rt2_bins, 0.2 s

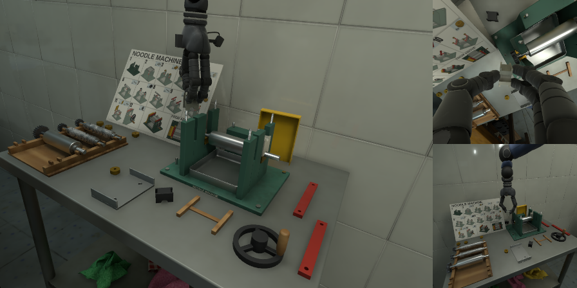R 793 -409 1004, 0 0 -100, -88 -47 0, 18, tips 0 -20 176, 15 22 178, -15 20 178. Camera 60 -482 1193, 91 -1 -42, 3 -100 8

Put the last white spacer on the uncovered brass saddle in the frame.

0 117 108 146 129 126 187 249 128 128 128 128 128 128 128 128 128
